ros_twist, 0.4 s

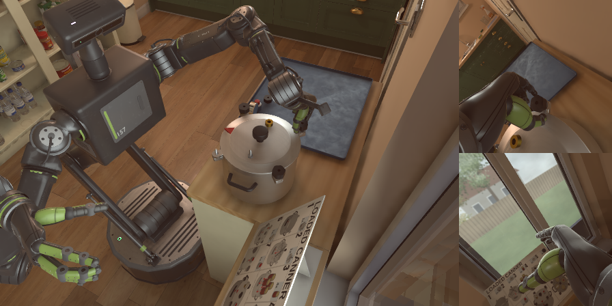R 477 -342 412, 69 68 -25, 72 -66 20, 96, tips 15 -12 123, 21 106 124, 4 106 125, -13 107 122, -28 104 102. L 548 275 196, -1 0 -100, -3 -100 0, 27, tips 15 -18 124, 15 -76 126, 6 -43 74, -10 -41 65, -21 -39 59. Base. Camera 815 -396 898, -41 50 -77, 80 60 -4

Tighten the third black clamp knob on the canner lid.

right_twist: {linear: {x: 0.000, y: 0.000, z: 0.000}, angular: {x: 0.00, y: 0.00, z: 0.00}}
right_gripper: {position: 0.096}
right_thumb: {thumb_x: 0.000, thumb_y: 0.000, thumb_z: 0.000}
right_index: {index_x: 0.000, index_y: 0.000, index_z: 0.000}
right_middle: {middle_x: 0.000, middle_y: 0.000, middle_z: 0.000}
right_ring: {ring_x: 0.000, ring_y: 0.000, ring_z: 0.000}
right_little: {little_x: 0.000, little_y: 0.000, little_z: 0.000}
left_twist: {linear: {x: 0.001, y: 0.003, z: -0.002}, angular: {x: 0.00, y: 0.00, z: -0.02}}
left_gripper: {position: 0.003}
left_thumb: {thumb_x: 0.000, thumb_y: -0.030, thumb_z: 0.000}
left_index: {index_x: 0.002, index_y: 0.032, index_z: 0.000}
left_middle: {middle_x: 0.000, middle_y: 0.000, middle_z: 0.000}
left_ring: {ring_x: 0.000, ring_y: 0.000, ring_z: 0.000}
left_little: {little_x: 0.000, little_y: 0.000, little_z: 0.000}
cmd_vel: {linear: {x: 0.000, y: 0.000}, angular: {z: 0.000}}
